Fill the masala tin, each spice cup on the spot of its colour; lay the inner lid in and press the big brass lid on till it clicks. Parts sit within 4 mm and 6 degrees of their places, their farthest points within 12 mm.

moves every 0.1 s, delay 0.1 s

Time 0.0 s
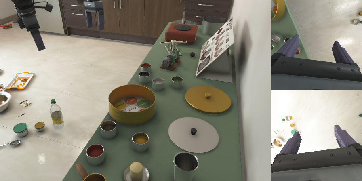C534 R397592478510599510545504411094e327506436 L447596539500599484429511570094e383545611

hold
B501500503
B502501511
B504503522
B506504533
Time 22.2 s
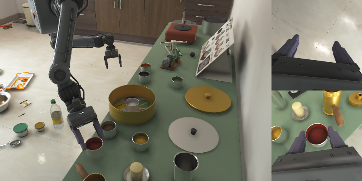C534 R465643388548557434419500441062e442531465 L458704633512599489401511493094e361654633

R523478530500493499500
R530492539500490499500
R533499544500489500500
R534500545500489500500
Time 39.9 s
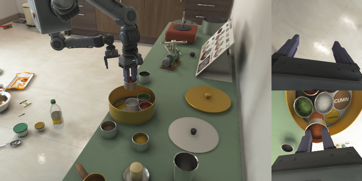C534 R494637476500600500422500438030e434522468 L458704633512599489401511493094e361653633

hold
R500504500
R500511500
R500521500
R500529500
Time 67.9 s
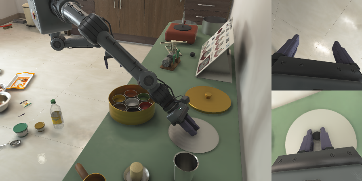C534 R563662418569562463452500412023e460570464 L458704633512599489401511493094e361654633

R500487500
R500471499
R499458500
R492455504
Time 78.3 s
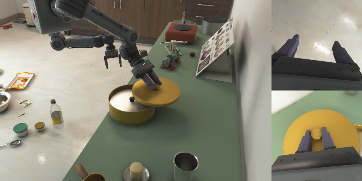C534 R519637462559555441429501429030e442543460 L458704633512599489401511493094e361654633

R452500489500507500500
R458500490500506500500e489491500
R472502492499504500500e493497499
R485505495
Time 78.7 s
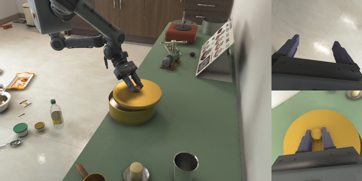C534 R500637458554555436423500436030e438538460 L458704633512599489401511493094e361654633

R494504498500501500500
hold
hold
hold
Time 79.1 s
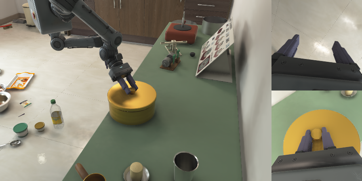C534 R497639457553555435422500437030e438539460 L458704633512599489401511493094e361654633

hold
hold
hold
R501499499
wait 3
R500501499
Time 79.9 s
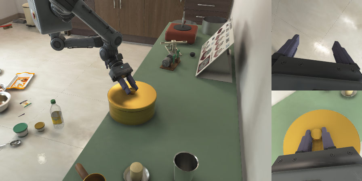C534 R498639457553555435422500437030e438539460 L458704633512599489401511493094e361654633

R499504500
R499505500
R500505500
R501504499
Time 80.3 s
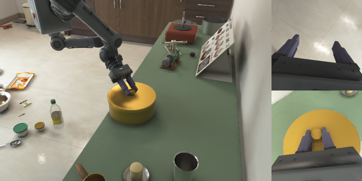C534 R497642457553555435422500437030e439540460 L458704633512599489401511493094e361654633

R500504499
R500504500
R500505500
R499507500
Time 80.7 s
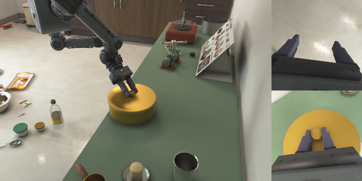C534 R497643457553554435422500437030e441541460 L458704633512599489401511493094e361654633

R499510501
R499512501
R498515501
R498515502
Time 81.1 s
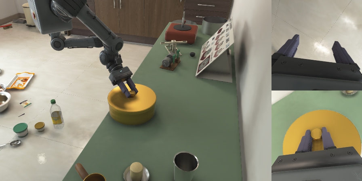C534 R497644457554552434422500437030e442543460 L458704633512599489401512493094e361654633

R498516502
R498517502
R498500500500500500500
hold
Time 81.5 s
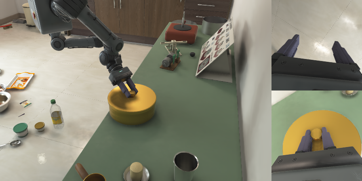C534 R497644457554551433422500437030e442544459 L459704633512599489401512493094e361654633

R498500500
hold
hold
R498499500
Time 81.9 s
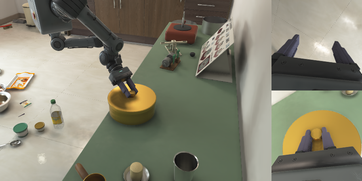C534 R497644457554552433422500437030e442544459 L458704633512599489401511493094e361654633

R498498500
hold
hold
R498498500500500500530
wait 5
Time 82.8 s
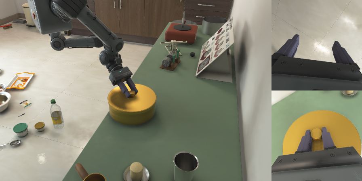C534 R497643457554551433422500437045e442544460 L458704633512599489401511493094e361654633

L500501500
hold
R500497500
R499490501
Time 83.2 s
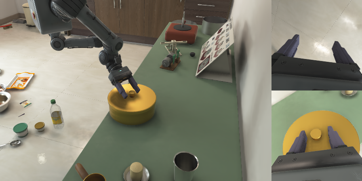C534 R497643457554552434422500437060e441543460 L458704633512599489401511493094e361654633

R498477502
R497461504
R496459504e483474505
R498471502e492473509
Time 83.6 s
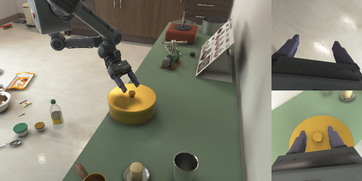C534 R496630459554552434422501437060e435536460 L458704633512599489401511493094e361654633

R500485501e499482508
hold
R500499500
hold
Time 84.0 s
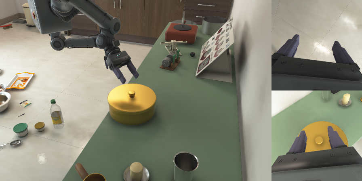C534 R495624459554552434422500437060e434531462 L458704633512599489401511493094e361653633

hold
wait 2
R500500501
hold
hold
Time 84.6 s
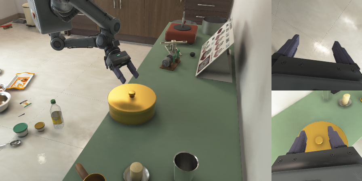C534 R495624460554552434422500437060e435532462 L458704633512599489401511493094e361653633

hold
hold
hold
hold
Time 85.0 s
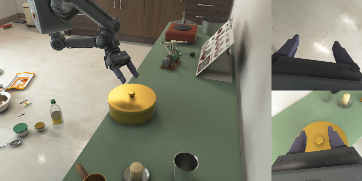C534 R495624459554552434422500437060e435532462 L458704633512599489401511493094e361653633

hold
hold
hold
hold
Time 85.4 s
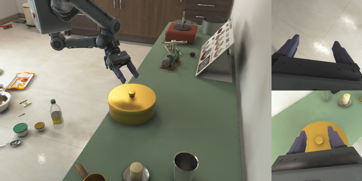C534 R495624459554552434422500437060e435532462 L458704633512599489401511493094e361653633

done
